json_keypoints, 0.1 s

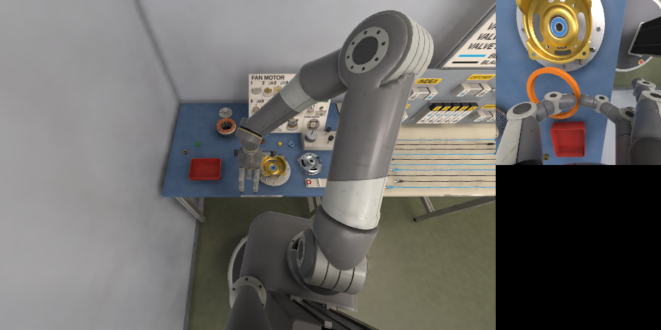R 395 246 84, 0 0 -100, -99 -15 0, 3, tips 0 -15 157, 30 101 174, 0 11 160, -30 104 172. Base. Camera 3 170 873, 46 10 -88, 21 -98 0
{"arm": {"points": [394.3, 245.6, 204.4, 406.2, 247.9, 84.5, 383.4, 244.4, 84.4], "thumb": [0.0, -15.4, 157.4], "index": [30.3, 101.3, 173.5], "middle": [0.0, 10.9, 159.7], "ring": [-30.3, 104.4, 171.9]}, "base": [0.0, 0.0, 0.000]}

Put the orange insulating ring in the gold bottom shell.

{"arm": {"points": [400.3, 195.3, 215.3, 410.6, 197.1, 95.4, 390.9, 194.2, 95.3], "thumb": [0.0, -13.7, 156.0], "index": [30.3, 100.6, 173.6], "middle": [0.0, 7.2, 158.1], "ring": [-30.3, 103.6, 172.4]}}
